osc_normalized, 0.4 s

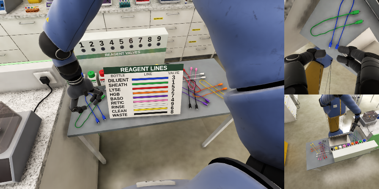R 587 138 938, 1 -1 -100, 53 -85 1, 30, tips 0 -27 158, 15 25 160, -15 25 160. Base. Camera 132 -22 1508, 62 -16 -77, -25 -97 0

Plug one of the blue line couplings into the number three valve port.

[-0.034, 0.018, -0.349, 0.003, 0.014, 0.348, 0.61, 0.000, 0.000, 0.000, 0.000, 0.000, 0.000, 0.000, 0.000, 0.000, 0.000, 0.000, 0.000]
